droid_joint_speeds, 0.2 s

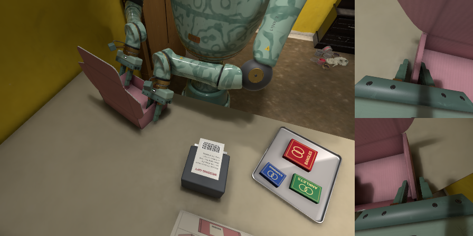R joints 14 39 -49 119 25 -83 79, 411 -183 40, 60 4 -80, 8 -100 1, 30. L joints 38 15 -74 95 33 -104 109, 454 49 25, 57 11 -82, 9 -99 -7, 30. Torso joints 371. Base. Camera 664 402 546, -42 -42 -81, -68 73 -3

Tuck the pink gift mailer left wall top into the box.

[0.00, 0.00, 0.00, 0.00, -0.01, 0.01, 0.00, 0.73, -0.01, 0.11, 0.08, 0.25, 0.03, 0.04, 0.04, 0.73, 0.001, 0.000, 0.000, 0.00]
